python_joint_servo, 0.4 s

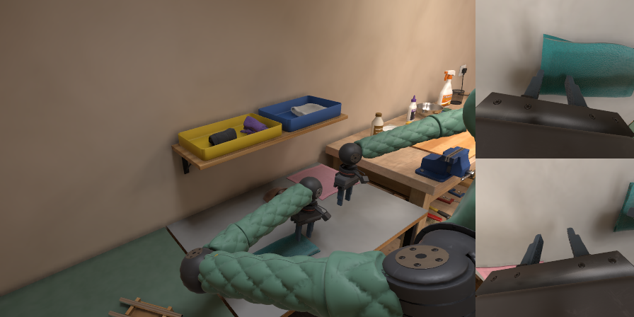R joints 94 62 -107 125 85 -75 57, 618 -274 112, 0 6 -100, -10 99 6, 48. L joints 67 24 -83 112 68 -101 78, 621 -43 44, 1 11 -99, 13 98 11, 42. Torso joints 654. Camera -49 678 856, 75 -50 -43, -57 -82 -6
right.servo_j([1.646, 1.081, -1.870, 2.178, 1.489, -1.303, 1.001])
right.gripper.move(0.048)
left.servo_j([1.165, 0.424, -1.454, 1.960, 1.178, -1.763, 1.359])
left.gripper.move(0.042)
torso.move(0.654)

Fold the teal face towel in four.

right.servo_j([1.645, 1.095, -1.865, 2.177, 1.489, -1.297, 1.082])
left.servo_j([1.160, 0.389, -1.458, 1.932, 1.170, -1.771, 1.453])
